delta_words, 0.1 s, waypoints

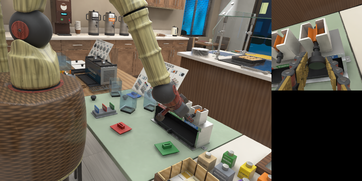R 268 416 798, 54 61 57, 54 27 -80, 36. Base. Camera 1337, 3 36 93, 100 -8 0

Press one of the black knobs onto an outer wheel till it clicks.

R right 4 away 2 tipaway 0 close 10 B500500500
